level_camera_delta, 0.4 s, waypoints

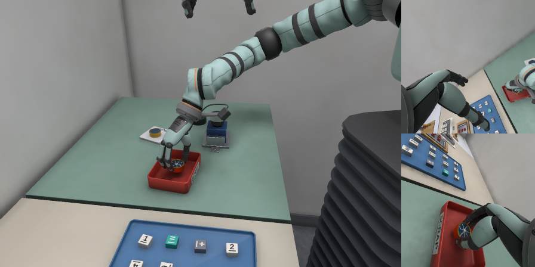R -60 408 573, 0 100 0, -74 0 -67, 30, tips 13 17 105, 18 59 106, 4 59 106. L 31 51 488, 0 100 0, 99 0 13, 81, tips 13 10 103, 18 -89 104, 3 -90 105. Base. Camera 448, 0 49 87, 100 0 0

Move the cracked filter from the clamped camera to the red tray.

R500518500500500500485t501515496i499490497m500494498 L500500500500500500500 B500500500
